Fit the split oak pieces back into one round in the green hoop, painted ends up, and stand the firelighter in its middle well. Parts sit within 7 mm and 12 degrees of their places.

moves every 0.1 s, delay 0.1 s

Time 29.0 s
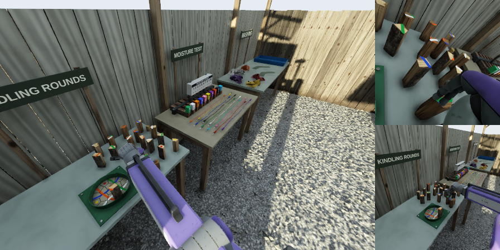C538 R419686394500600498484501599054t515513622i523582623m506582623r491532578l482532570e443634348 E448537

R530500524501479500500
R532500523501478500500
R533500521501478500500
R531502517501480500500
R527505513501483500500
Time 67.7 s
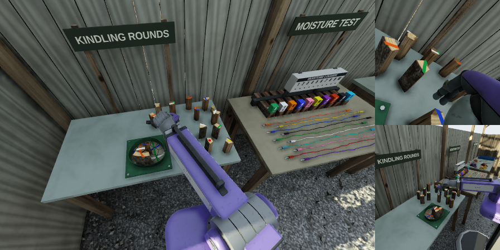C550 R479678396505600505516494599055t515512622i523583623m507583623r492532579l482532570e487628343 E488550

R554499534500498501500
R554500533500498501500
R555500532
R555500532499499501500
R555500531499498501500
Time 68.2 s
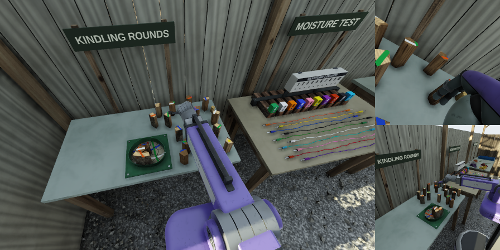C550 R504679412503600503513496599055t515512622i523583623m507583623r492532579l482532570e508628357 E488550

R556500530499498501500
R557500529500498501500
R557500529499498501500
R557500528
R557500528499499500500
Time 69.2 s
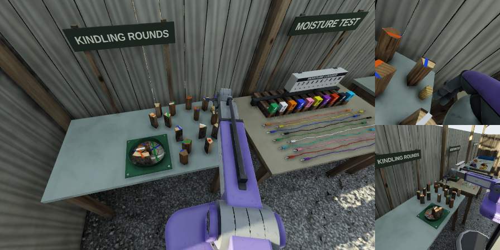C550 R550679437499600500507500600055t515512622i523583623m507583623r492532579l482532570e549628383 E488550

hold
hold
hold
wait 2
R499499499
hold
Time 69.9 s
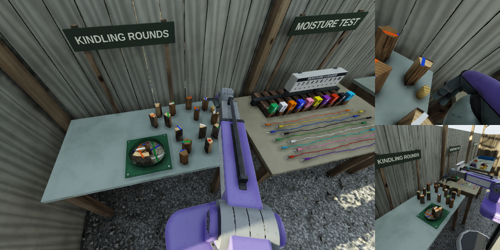C550 R551679438500600501507500600055t515512622i523583623m507583623r492532579l482532570e551628384 E488550

hold
hold
R502503499499499500500
R502508498t500502500m500498500
R502515498t500503500i500497500m500497500
R501520499500499500500
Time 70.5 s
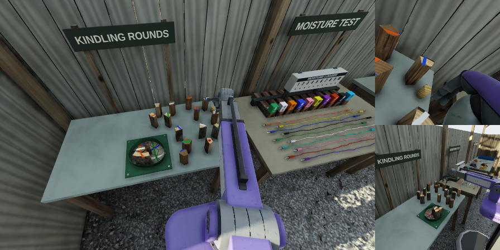C550 R551681437500600500506500600055t515513622i523583623m507582623r492532579l482532570e551629384 E488550

R501521499t500501500i500501500m499500500
R500519499t500507499i500499500m500496500r500499498l500500499
R500513499t500499500i500501500m500499500r500500499l500500501
R500507499t500501500i500496500m500496500l500500501
Rt500503500i500493500m500494500l500500501
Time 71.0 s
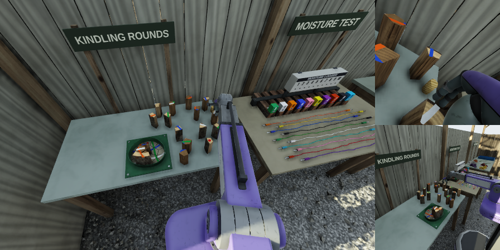C550 R551689437500600500505500600046t515518622i523581623m506578623r492531578l482532570e551636384 E488550

Rt500508500i500491500m500491500
Rt500509500i500491500m500489500
Rt500501500i500493500m500498500
R500500500t501508498i500494499m500496498r500499499l501500499
Rt502524492i499488497m499490495r500499496l501499497
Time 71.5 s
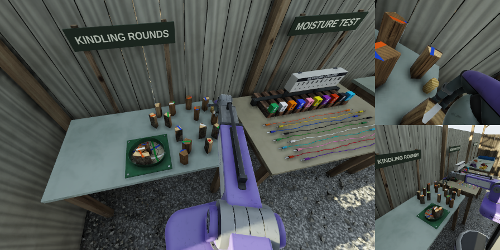C550 R551690437500600500505500600037t515520623i524572624m506571624r492532578l482532570e551636384 E488550

Rt504537485i498482495m499483493l502499496
Rt504536485i498481495m499483493r500499496l502499496
Rt505536485i498479495m499481493r500499496l502499496
Rr500499496l501499496
Ri497479495r500499496l501499496
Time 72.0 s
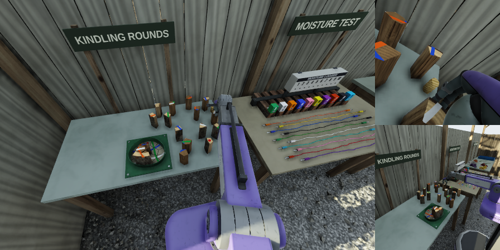C550 R551690437500600500505500600033t515522622i524571623m506570622r492530574l483531565e551637385 E488550

Rr500499496l501500497
Rm500482493r500499496l501500497
R501497499r500499496
R500492499500498500500
R500482499500495500500t504536485r500500496l500501499
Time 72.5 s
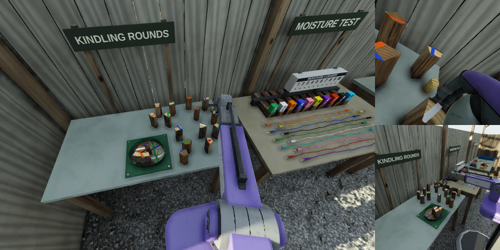C550 R551690437500600500505500600033t515522622i523572623m505570622r492529568l484530559e551637384 E488550

R500468500500490500500
R501455500500486500500
R501446500500483500500r499500497l500500499
R501442499500482500500
R499442498500481501500
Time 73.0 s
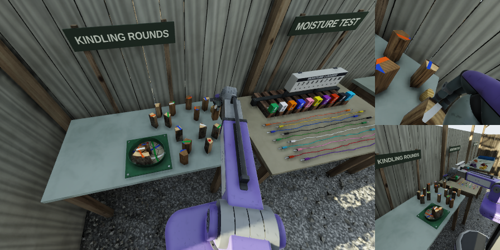C550 R551675437500600499488501599033t515522622i523572623m505570622r492529565l483531557e555624385 E488550

R493448495500480501500
R484460489500479501500
R473475482500478500500
R463488477500478500500
R458496473500478500500
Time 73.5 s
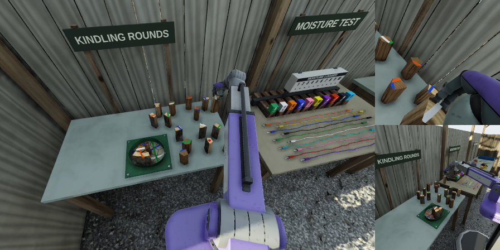C550 R546654434500600500457500590033t515522622i523572623m505570622r492529564l483530556e558607386 E488550

R456499472500479501500t503536485
R456500472499479501500
R455500472499479501500
R455500472499478500500
R455500471500478500500
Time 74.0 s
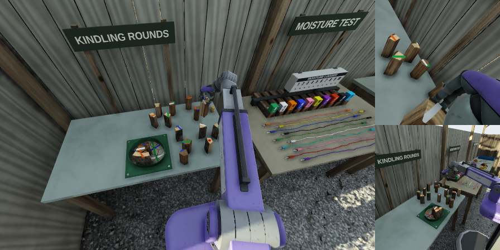C550 R526653421500600500429500570033t515522622i523571623m505570622r492529564l483530556e547606380 E488550

R455500471500478501500
R455500471499478501500
R455500471500478500500
R455500469502479499500
R455500467503479499500
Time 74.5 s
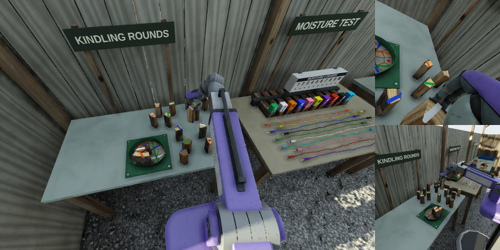C550 R505653408501600500409501541033t515522622i523571623m505570622r492529564l483530556e533606375 E488550

R455500466504479500500
R456500467504479500500
R458500467504479500500
R458500467503478500500
R459500468503478501500
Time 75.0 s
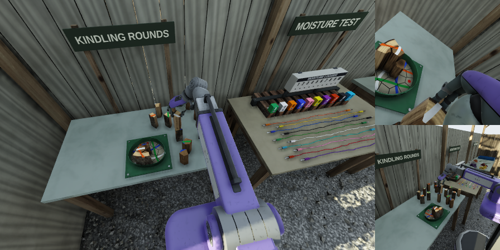C550 R485654393501600508400501508033t515522622i523571623m505570622r492529564l483530556e517606366 E488550

R459500469502479501500
R459500470501479501500
R460499472501479501500
R460499472501478501500
R459499472501478501500
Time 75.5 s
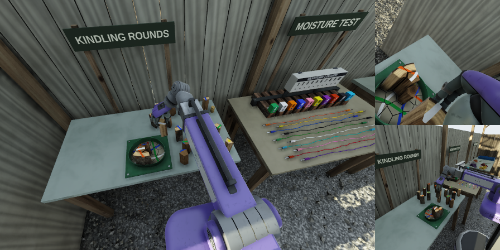C550 R465654379498599511404501473033t515522622i523571623m505570622r492529564l483530556e501607361 E488550

R460499473500479501500
R459499473499479500500
R459499474499478500500
R459499474499478500500
R459499475499478501500
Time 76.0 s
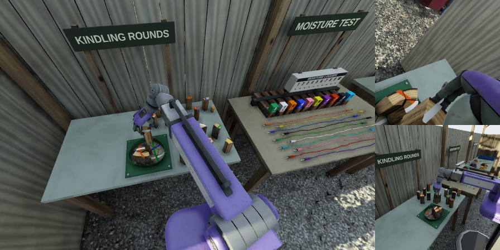C550 R446654366494599510419501442033t515522622i523571623m505570622r492529564l483530556e482607359 E488550

R460499476499479501500
R461499477500480500500
R468498481500484500500
R477498486500488500500
R488498492
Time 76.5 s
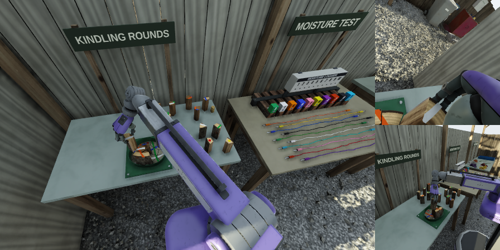C550 R427654355491599507442501418033t515522622i523571623m505570622r492529564l483530556e461606357 E488550

R496499497499497501500
hold
hold
hold
R501498499
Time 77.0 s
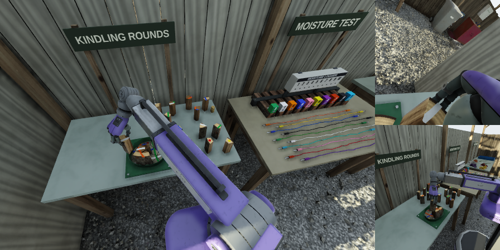C550 R424654353490599506448500415033t515522622i523571623m505570622r492529564l483530556e457607357 E488550

Rt502536485m501482494
R502498499
hold
R502498500
Rt506535485m498481492
hold
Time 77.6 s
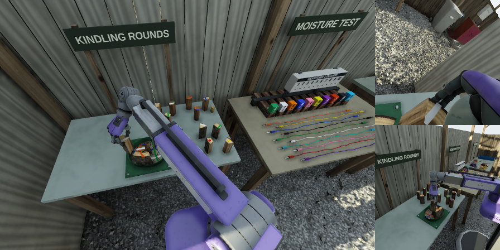C550 R424654353490599506448500415033t511523622i524571623m508571623r492529564l483530556e457607357 E488550

hold
R501498499501502500500t508535485
R501499499500505500500
R500502500499507500500
R498507501498508500500
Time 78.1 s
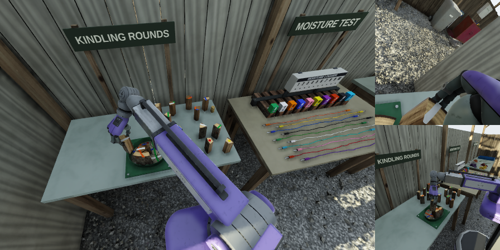C550 R424654353491599506446500416033t514522622i524571623m507570623r492529564l483530556e457606356 E488550

R497514502498506499500
R497520503498504498500
R497524503498502497500
R498525503497501496500
R499526502
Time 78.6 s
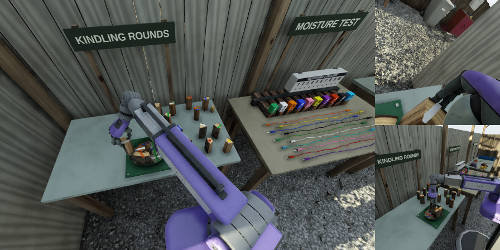C550 R422662354494600504438499421033t515522622i524571623m507570623r492529564l483530556e456613357 E488550

R502526501498500498500
R503526499
R504525499
R503525499
R502525500
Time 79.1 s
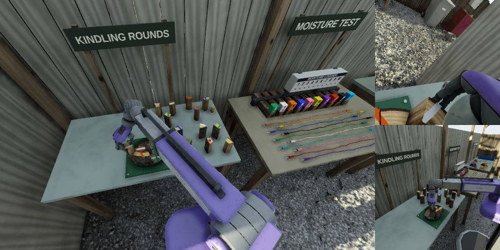C550 R422675354497600501438499421033t515522622i524571623m507570623r492529564l483530556e455624359 E488550

R501524499
R501522499
R501518499
R501514499
R501509499
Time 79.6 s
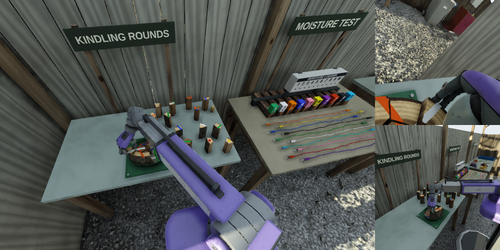C550 R422686354497600501438499421033t515522622i524571623m507570623r492529564l483530556e455633359 E488550

R501504500
hold
hold
hold
Rt503519494i498489498m499491497r500500499
Rt501500500i500501500m500499500r500499500
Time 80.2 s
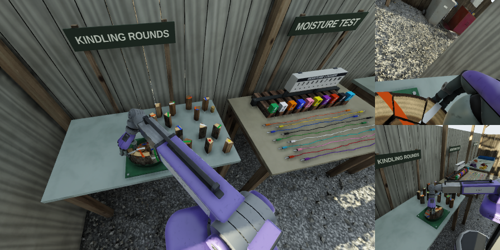C550 R422689354497600501438499421034t515522622i524571623m507570623r492529564l483530556e455636359 E488550

Rt500499500m500501500r499500500
Rr500501500
Rt500501500i500501500m500501500r500501500
Rt500500499i500501500m500501500
Rt500496500i500505500m500505500l500500501
Rt500493500i500507500m500508500r500500505l500501505
Rm500507500r500499506l500499507
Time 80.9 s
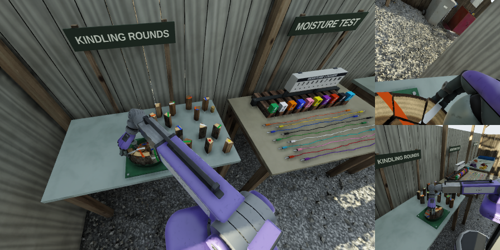C550 R422689354497600501438499421041t514518622i524575623m507574623r492529565l483530557e455636359 E488550

Rt501498500r500502508l500501507
Rr500502506
R501494499t500501500r499502505l500501503
R501487499t500501500m499500500r499501504l500501506
R502477500t500496500i500505500m499505500
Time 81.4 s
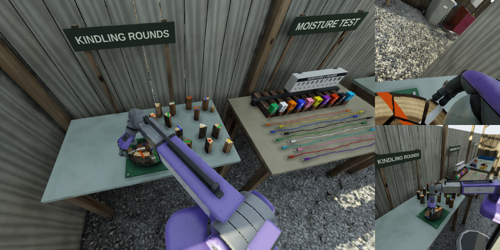C550 R422688354497600501438499421051t515514622i524580623m507581623r492530575l483531565e455635359 E488550

R502470502500501500500t500495500l500501502
R507472508500504500500t500496500i500504500m500504500l500501502
R514482519500509500500
R523493531500515500500
R528498540500519500500
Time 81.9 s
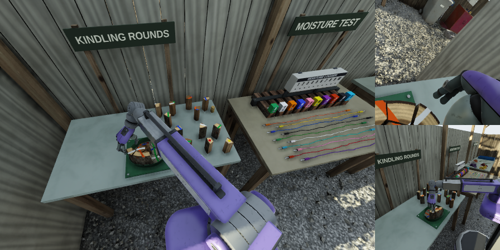C550 R425678357497600501434499425061t515510622i524585623m506585623r491531579l482532570e458626361 E488550

R532499544500522500500l500500501
R533499545500522500500
R533499545500522499500
R532499545500522499500
R532500546501523499500
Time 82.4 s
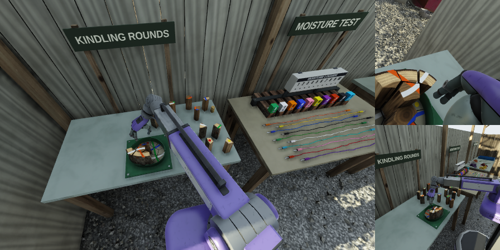C550 R438677377498600501413498450061t515510622i524585623m506585623r491531579l482532570e474626372 E488550

R532500545501523500500
R533499545501522500500
R533499545501522500500
R533499545500522500500
R532500545500522499500
